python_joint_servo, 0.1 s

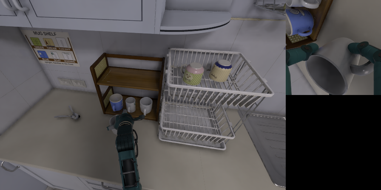R joints -11 6 126 -7 -56 -154, 554 109 131, 58 28 -77, -81 19 -55, 77, tips 0 -39 150, 33 19 152, -55 32 152. Torso joints 672. Base. Head -1 41. Camera 114 -2 725, 75 -2 -66, -2 -100 0
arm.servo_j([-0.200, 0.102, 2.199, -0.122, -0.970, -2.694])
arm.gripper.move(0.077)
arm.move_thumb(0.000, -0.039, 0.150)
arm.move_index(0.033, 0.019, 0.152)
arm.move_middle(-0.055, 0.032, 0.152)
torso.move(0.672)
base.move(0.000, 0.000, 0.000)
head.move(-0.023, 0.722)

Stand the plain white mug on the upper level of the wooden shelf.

arm.servo_j([-0.222, 0.246, 2.261, -0.280, -1.203, -2.635])
arm.gripper.move(0.062)
arm.move_thumb(-0.001, -0.020, 0.145)
arm.move_index(-0.002, 0.008, 0.136)
arm.move_middle(-0.010, 0.008, 0.141)
